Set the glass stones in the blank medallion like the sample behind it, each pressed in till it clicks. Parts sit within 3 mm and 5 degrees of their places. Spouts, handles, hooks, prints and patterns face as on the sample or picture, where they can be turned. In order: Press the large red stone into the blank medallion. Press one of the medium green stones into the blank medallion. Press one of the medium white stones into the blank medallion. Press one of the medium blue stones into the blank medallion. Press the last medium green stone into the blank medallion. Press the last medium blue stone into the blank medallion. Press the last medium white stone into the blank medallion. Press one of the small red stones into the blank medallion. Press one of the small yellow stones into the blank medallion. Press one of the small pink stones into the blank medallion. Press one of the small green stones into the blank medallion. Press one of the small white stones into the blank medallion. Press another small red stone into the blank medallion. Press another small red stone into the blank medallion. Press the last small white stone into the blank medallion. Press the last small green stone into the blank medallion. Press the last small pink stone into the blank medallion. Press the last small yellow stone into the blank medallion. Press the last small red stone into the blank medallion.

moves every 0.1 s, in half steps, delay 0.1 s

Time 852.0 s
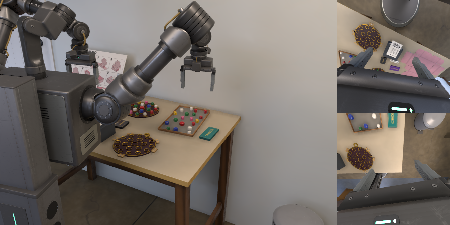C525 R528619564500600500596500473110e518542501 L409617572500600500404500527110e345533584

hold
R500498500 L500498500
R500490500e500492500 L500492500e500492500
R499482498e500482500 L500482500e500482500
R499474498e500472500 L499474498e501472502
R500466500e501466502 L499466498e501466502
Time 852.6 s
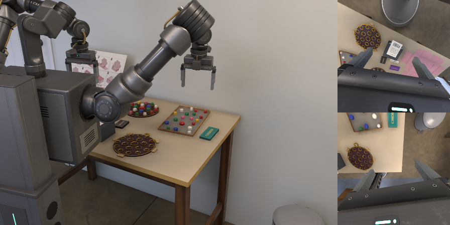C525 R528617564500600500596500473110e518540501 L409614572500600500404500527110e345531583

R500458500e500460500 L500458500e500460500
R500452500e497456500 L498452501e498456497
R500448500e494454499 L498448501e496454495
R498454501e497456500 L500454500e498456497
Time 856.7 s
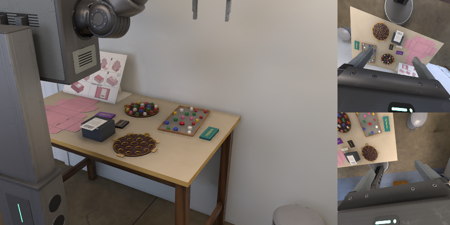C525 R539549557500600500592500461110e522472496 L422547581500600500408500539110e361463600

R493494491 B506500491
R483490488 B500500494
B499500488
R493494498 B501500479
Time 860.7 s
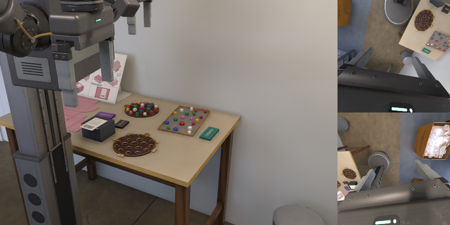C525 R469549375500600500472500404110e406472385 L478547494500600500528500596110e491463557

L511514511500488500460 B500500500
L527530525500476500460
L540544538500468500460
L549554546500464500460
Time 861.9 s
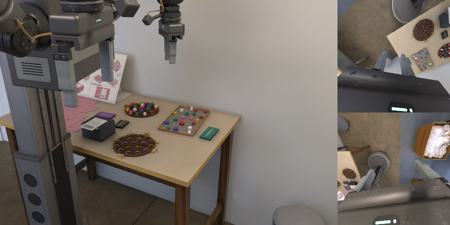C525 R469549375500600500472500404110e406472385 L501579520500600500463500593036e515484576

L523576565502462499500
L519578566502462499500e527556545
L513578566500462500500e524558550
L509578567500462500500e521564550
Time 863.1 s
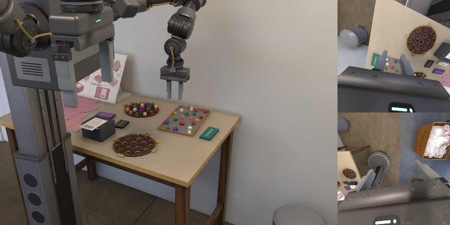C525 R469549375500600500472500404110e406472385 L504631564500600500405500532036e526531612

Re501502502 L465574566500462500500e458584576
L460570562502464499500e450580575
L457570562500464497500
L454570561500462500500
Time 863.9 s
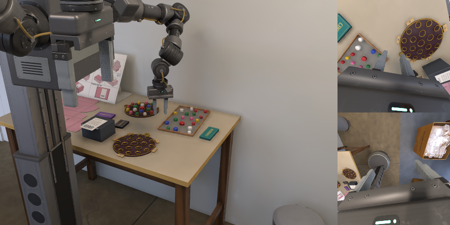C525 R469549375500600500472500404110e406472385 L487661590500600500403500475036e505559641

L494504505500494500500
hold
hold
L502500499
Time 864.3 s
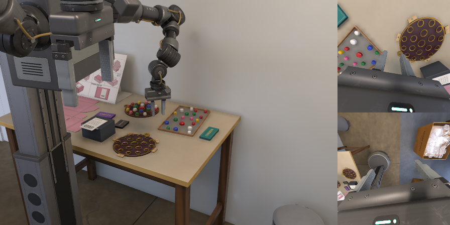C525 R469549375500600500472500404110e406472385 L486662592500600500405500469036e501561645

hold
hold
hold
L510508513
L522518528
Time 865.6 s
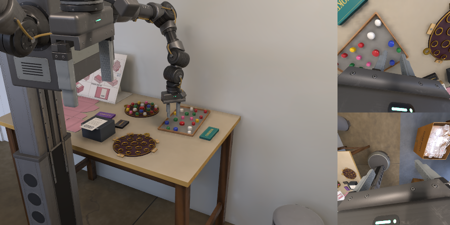C525 R469549375500600500472500404110e406472385 L505676615500600500405500469036e491559653

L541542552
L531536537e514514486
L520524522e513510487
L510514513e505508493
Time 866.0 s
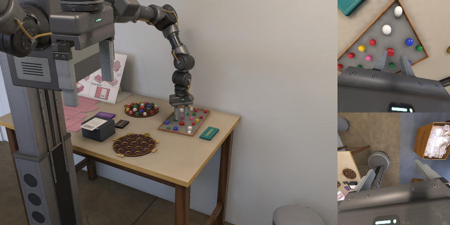C525 R469549375500600500472500404110e406472385 L514685626499600500405499470036e493562651

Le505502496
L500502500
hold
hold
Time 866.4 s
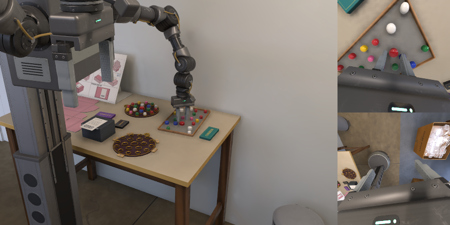C525 R469549375500600500472500404110e406472385 L515686627500600500405500470036e494563650

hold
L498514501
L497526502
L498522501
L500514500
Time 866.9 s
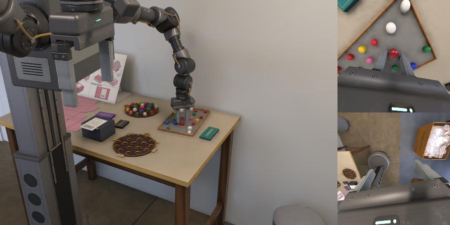C525 R469549375500600500472500404110e406472385 L515689628500600500405500470036e495564649

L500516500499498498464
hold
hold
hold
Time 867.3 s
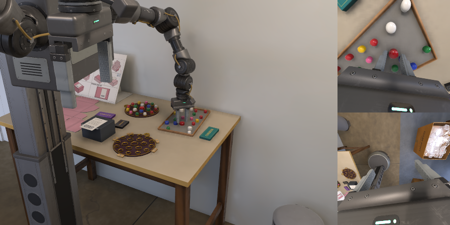C525 R468550374500600500472500404110e406472385 L515689628499600500405499470035e495564649

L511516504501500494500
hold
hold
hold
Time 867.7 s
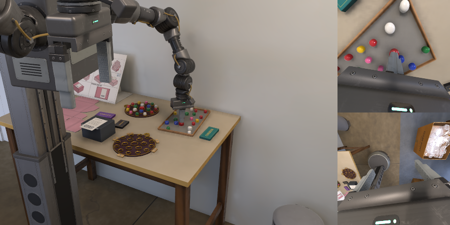C525 R468550374500600500472500404110e406472385 L514689627499600500405499469000e495565649

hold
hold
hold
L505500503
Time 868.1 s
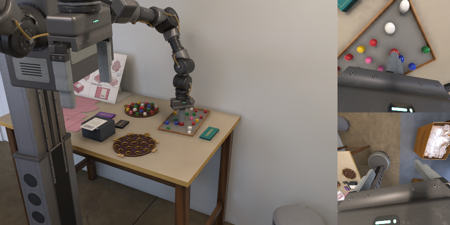C525 R468550374500600500472500404110e406472385 L514689627500600500405500469000e494565649

L505484503500498500536
L503482500500484500500
L500488497500470500500
L499494498500464500500
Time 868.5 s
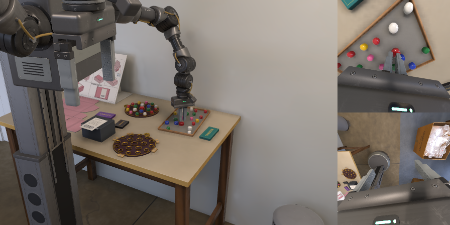C525 R469549375500600500472500404110e406472386 L515687628500600500408499462016e494563650

L500496497500462500500
L502500499500460500500
L503502500500464500500
L501502502500474500500
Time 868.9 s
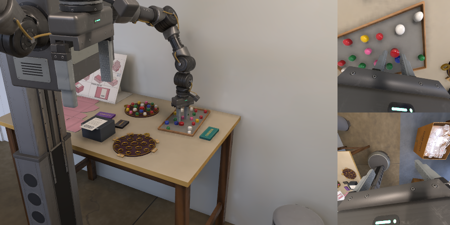C525 R469549375500600500472500404110e406472386 L515686627500600500423500437036e493563651

L500500500500484500500
hold
hold
hold
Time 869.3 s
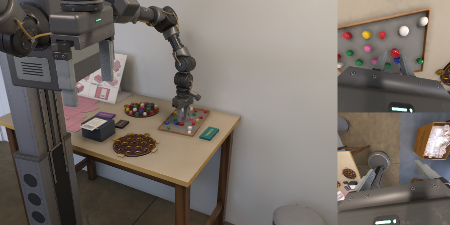C525 R469549375500600500472500404110e406472386 L515686627500600500430500429036e492563651

hold
L496504498
L492508496
L492516496
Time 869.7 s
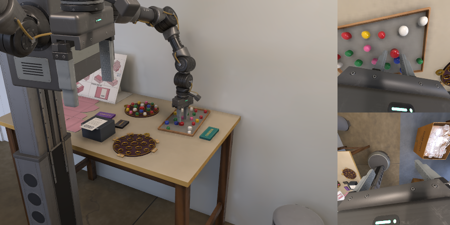C525 R469549375500600500472500404110e406472385 L515687627500600500429499429036e492564651

L496522498502500499500
L499518498
L499512498
L500506500
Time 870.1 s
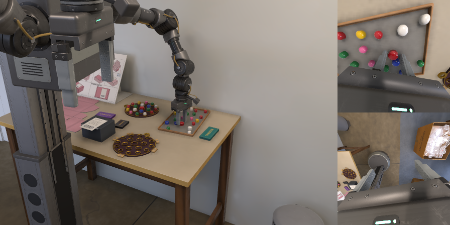C525 R469549375500600500472500404110e406472385 L514691627500600500429500429036e493566649

hold
hold
L500500500500500500464
hold
hold
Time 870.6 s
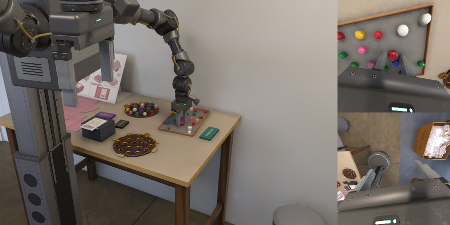C525 R469549375500600500472500404110e406472385 L514691627500600500429500429036e493567649

hold
hold
hold
L499476498
L495456494
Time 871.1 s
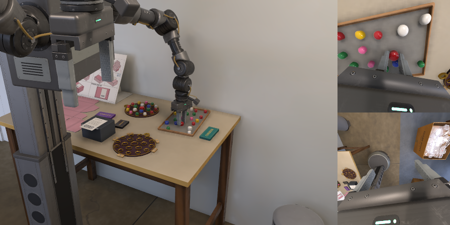C525 R469549375500600500472500404110e406472385 L514691627500600500429500429026e493567649

L472460474
L447476452
L432486439
L426492431
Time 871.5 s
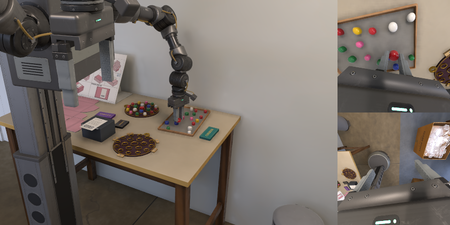C525 R469549375500600500472500404110e406472385 L508684621500600500429501429026e491563652

L423496428e510518487
L423498428e516522482
L424500430
L424500430
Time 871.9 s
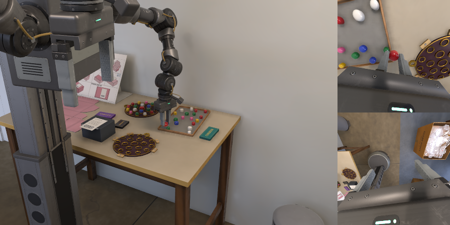C525 R469549375500600500472500404110e406472385 L492682606500600500429501429026e492566650

L426502431
L424504430
L423506431
L427506433e523566436
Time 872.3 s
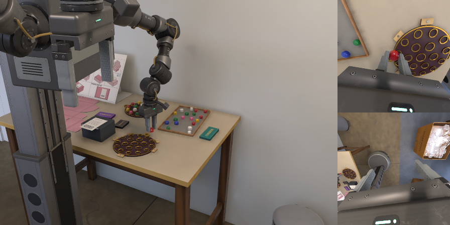C525 R469549375500600500472500404110e406472385 L475683591500600500429500429026e496577642

L436506441e521562433
L450508453e516552439
L467508470e508536458
L482506484e503520478
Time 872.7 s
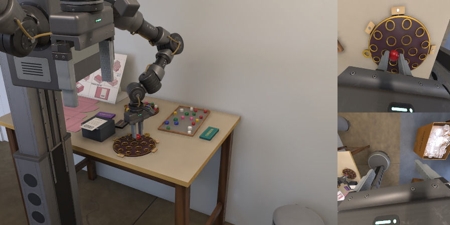C525 R469549375500600500472500404110e406472385 L461684578500600500429500429026e500591628

L492502493e501508492
Le502502499
hold
hold
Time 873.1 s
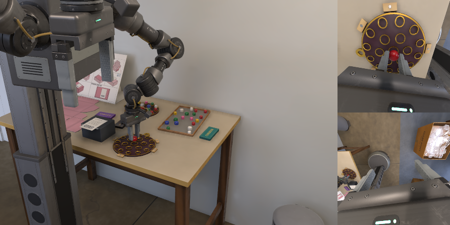C525 R469549375500600500472500404110e406472385 L459685576500600500429500429026e500593625

hold
L500516500
L500530500
L500526500
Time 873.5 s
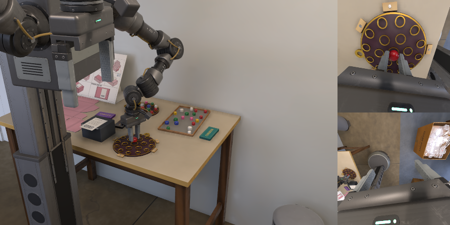C525 R469549375500600500472500404110e406472385 L459687576500600501429500429026e499594625

L500516500
L500510500
L500506500
hold
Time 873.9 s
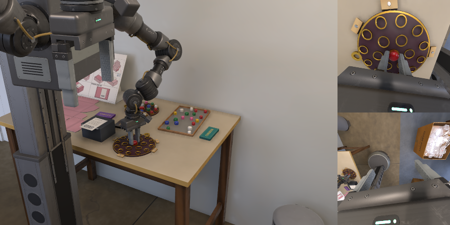C525 R469549375500600500472500404110e406472385 L459691576500600500429500429026e497595626

hold
hold
L501506502
hold
L501508502
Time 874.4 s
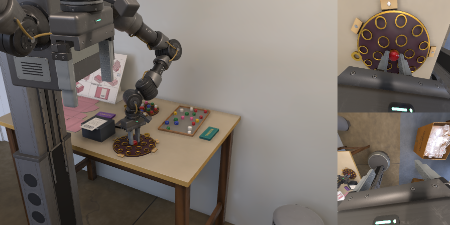C525 R469549375500600500472500404110e406472385 L459691576500600500429500429026e497595626

hold
hold
L501510502
L501512502
L501514502
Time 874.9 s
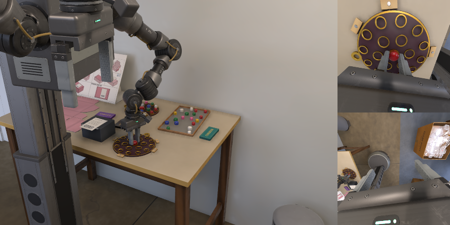C525 R469550374500600500472500404110e406472385 L459691576500600500429500429026e497595626

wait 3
L500514500
L500516500
hold
L500518500
hold
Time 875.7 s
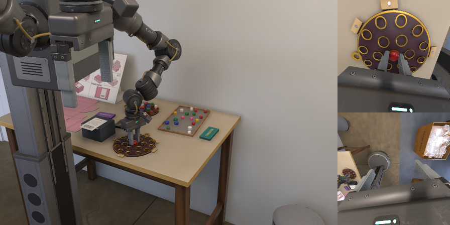C525 R468550374500600500472500404110e406472385 L459691576500600500429500429026e497595627

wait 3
L500518500
hold
hold
L500508500
L500502500500498500510
L500500500
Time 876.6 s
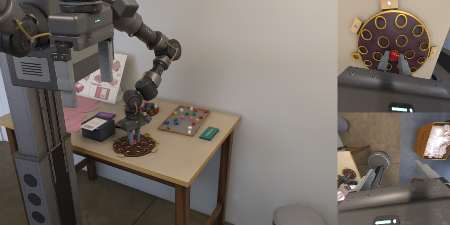C525 R468550374500600500472500404110e406472385 L459691576500600500429500429026e497595627

L500498500500500500500
L500498500
hold
hold
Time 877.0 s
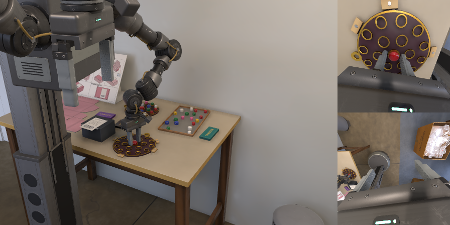C525 R469549375500600500472500404110e406472385 L459691576500600500429500429036e497595627

hold
L501482502
L505464506500500500495
L525468531
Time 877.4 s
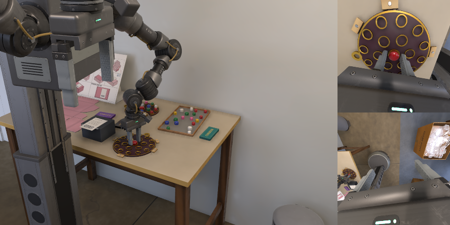C525 R469549375500600500472500404110e406472385 L459689576500600500430500429036e497595627

L544482559
L559490578e479422583
L565494586e474420577
L566496588e471426566
